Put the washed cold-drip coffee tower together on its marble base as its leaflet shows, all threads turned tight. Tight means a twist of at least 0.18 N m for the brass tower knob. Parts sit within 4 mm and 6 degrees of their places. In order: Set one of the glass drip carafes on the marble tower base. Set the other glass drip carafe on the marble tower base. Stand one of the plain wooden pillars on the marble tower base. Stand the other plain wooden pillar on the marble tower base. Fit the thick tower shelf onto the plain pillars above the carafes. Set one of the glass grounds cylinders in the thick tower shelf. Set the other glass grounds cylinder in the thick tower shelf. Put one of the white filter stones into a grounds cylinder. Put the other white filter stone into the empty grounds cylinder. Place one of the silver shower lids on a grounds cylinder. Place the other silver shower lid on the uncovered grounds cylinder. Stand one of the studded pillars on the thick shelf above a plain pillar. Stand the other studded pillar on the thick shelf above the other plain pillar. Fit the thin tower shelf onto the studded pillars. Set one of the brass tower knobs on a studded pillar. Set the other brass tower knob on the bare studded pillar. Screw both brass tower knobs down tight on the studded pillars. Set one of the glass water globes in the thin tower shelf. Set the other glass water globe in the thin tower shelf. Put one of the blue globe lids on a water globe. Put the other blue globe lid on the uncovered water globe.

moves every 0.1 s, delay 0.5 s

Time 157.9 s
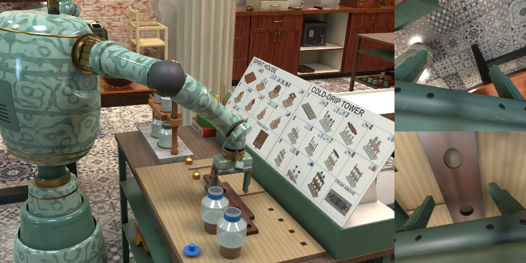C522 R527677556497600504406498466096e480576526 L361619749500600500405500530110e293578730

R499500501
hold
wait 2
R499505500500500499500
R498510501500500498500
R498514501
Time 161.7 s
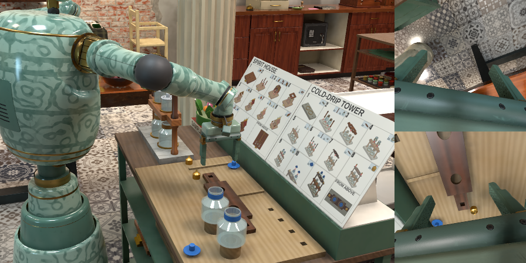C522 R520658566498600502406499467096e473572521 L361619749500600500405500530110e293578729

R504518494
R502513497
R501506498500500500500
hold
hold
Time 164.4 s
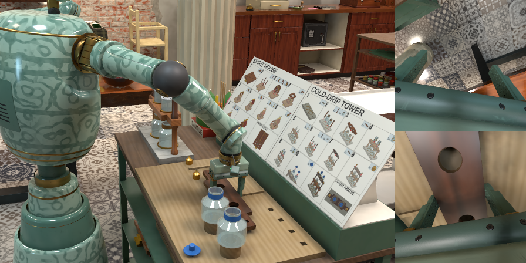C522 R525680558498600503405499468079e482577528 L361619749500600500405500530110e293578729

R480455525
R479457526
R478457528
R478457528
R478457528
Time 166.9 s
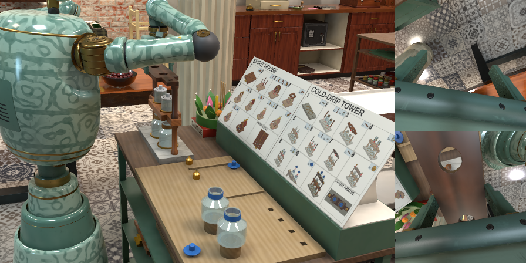C522 R463604647500600499406500467079e503566594 L361619749500600500405500530110e293578729

hold
R500499499
hold
hold
hold
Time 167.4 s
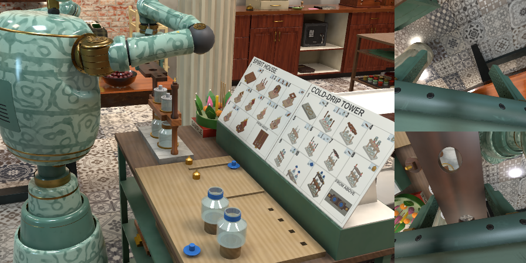C522 R456604658499600499406499467079e501565604 L361619749500600500405500530110e293578730

R507500516
R514500532
R516500537e492508522
R514500534
R512500530
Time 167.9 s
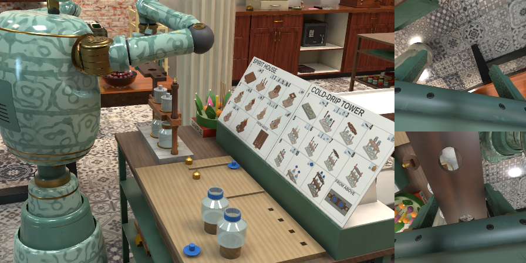C522 R456604659499600499406499467079e501565605 L361619749500600500405500530110e293578729

R512500526
R510500522
R508500519
R506499514
R504500509
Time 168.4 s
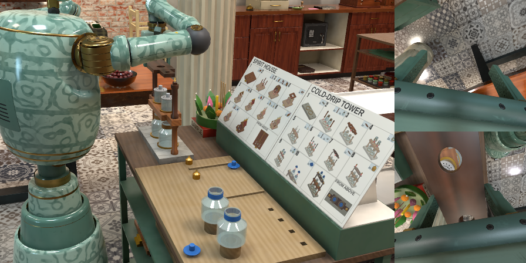C522 R464605676499600499406498467079e497568615 L361619749500600500405500530110e293577729

R502507504
R500513501
R499514500e501515500
R500512499
R500509500
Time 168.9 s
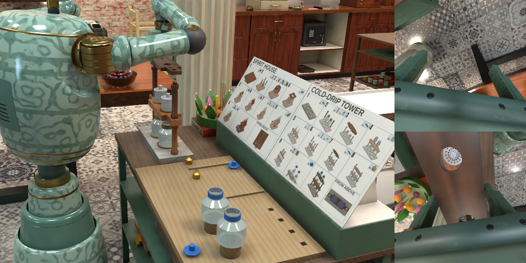C522 R468605684499600499406499467079e495569620 L361619749500600500405500530110e293578729

R500507500
R499507499
R500507499
R500504499
hold
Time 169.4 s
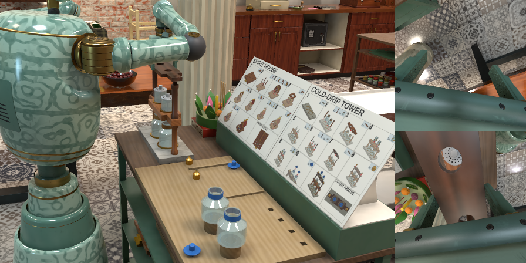C522 R469612685499600499406499467079e495575621 L361619749500600500405500530110e293578729

hold
hold
hold
hold
R500499499
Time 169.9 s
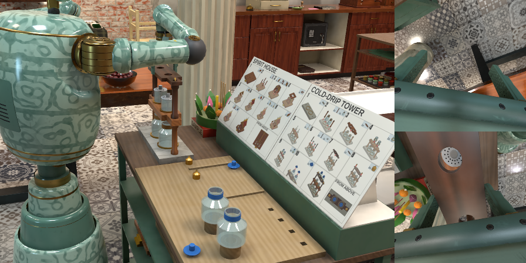C522 R469615685499600499406499467079e495577621 L361619749500600500405500530110e293578729

hold
hold
R500499500500500500513
hold
hold
R499500499
hold
R500500499
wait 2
R500490499
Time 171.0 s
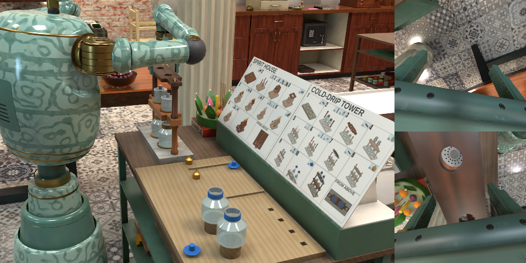C522 R469615685499600499406499467092e495577621 L361619749500600500405500530110e293578729

R499481495500498500500
R498480482500493500500
R497486468500489500460
R499492458500485500460e514500471
R501497453500482500460e515504465
R504500452500481500483e514498459
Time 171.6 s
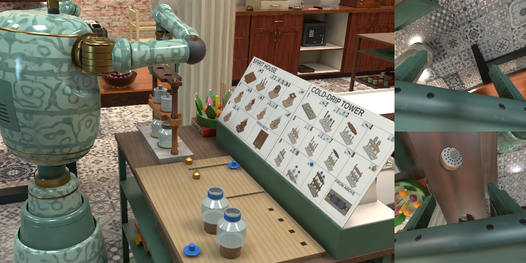C522 R469612684499600499406499467092e495574620 L361619749500600500405500530110e293578729

R506499452499481500500
R508495453499480500500
R511492455499481500500e507493454
R514494456499481500500e504491450
R516498457499481500500e500495450
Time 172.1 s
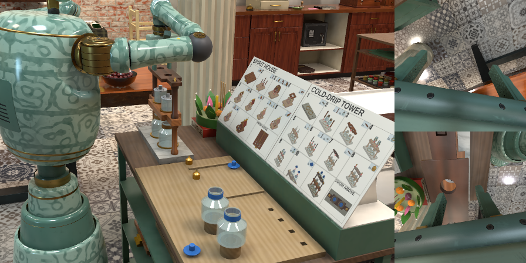C522 R467607668500600500415500447051e501573608 L361619749500600500405500530110e293578729

R519502459499481500500
R521508460499481500500
R522519463500482500500
R521530468500484500500
R519541474499487500500
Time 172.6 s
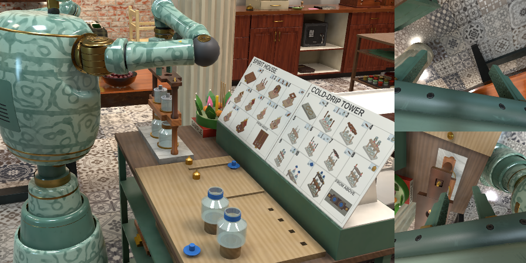C522 R472605641500600500442500418043e504570577 L361619749500600500405500530110e293578729

R516546481500490500500
R514548483500490499500
R514549483500490499500
R515549484501491500500
R516549484501491500500
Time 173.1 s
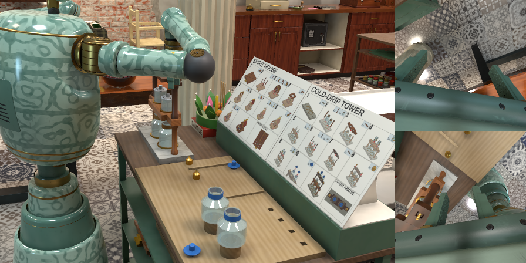C522 R483615621499600500472500404043e498578551 L361619749500600500405500530110e293578729

R516549484501491499500
R516548485501491499500
R515544486500492500500
R514539488500493500500
R512533492501495499500
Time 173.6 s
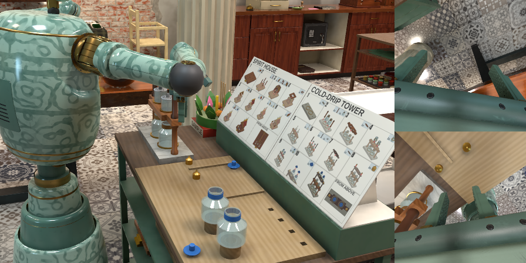C522 R491642611499600500489500401043e491580539 L361619749500600500405500530110e293578729

R510528494501496499500
R506520496
R503514498500499500500
R502507499
hold
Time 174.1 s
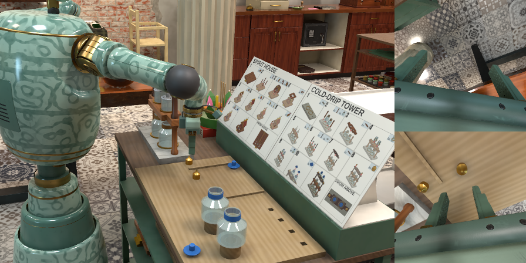C522 R498664603499600499504499400043e490582538 L361619749500600500405500530110e293578729

hold
hold
R501507501
R502516502
R501521502
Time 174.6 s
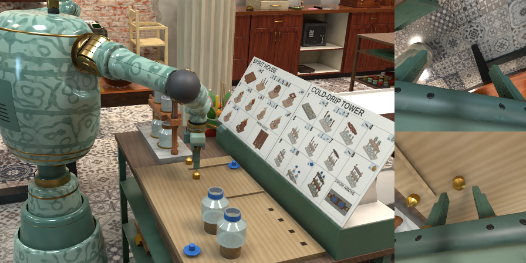C522 R501675601500600500508500400043e490585539 L361619749500600500405500530110e293578729

R500521501
R500518500
R500512500
R500506500
hold
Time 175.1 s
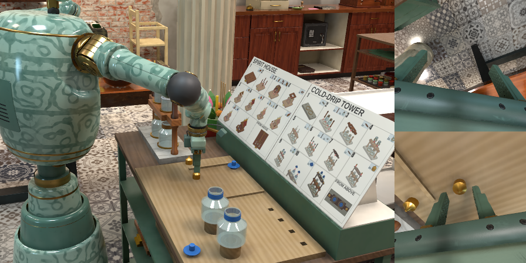C522 R502679601500600500508500400043e491587540 L361619749500600500405500530110e293578729

hold
R500499500500500500472
hold
hold
hold
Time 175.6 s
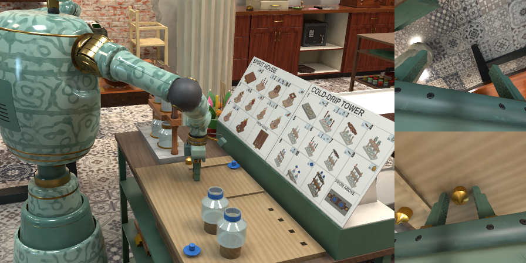C522 R502686601500600500508500400043e491592543 L361619749500600500405500530110e293578729

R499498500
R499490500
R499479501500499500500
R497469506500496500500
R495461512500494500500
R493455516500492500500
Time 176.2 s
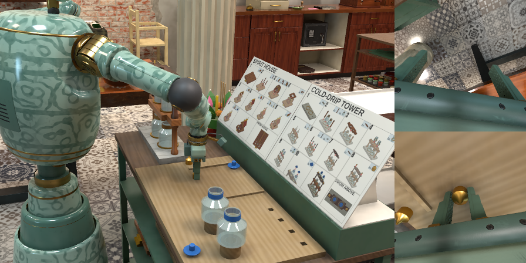C522 R502686602500600500508500400026e491592543 L361619749500600500405500530110e293578729

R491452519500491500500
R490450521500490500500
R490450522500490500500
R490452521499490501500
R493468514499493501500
